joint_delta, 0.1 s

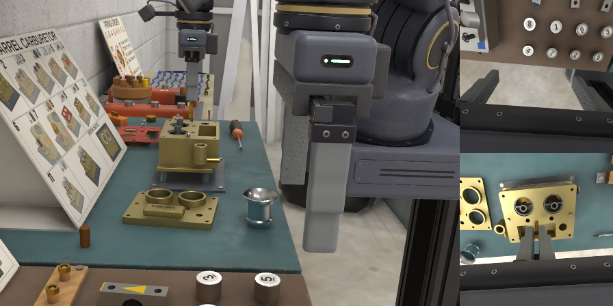R joints -39 36 -8 112 -18 44 47, 371 -23 946, 0 -1 -100, -1 -100 1, 6. L joints 39 14 -23 93 -5 57 -59, 260 587 988, 0 0 -100, 0 -100 0, 110. Torso joints 542. Base. Camera 331 936 1128, -4 -95 -30, -100 3 5

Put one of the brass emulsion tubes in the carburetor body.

R486525503495503484519494 B500500500
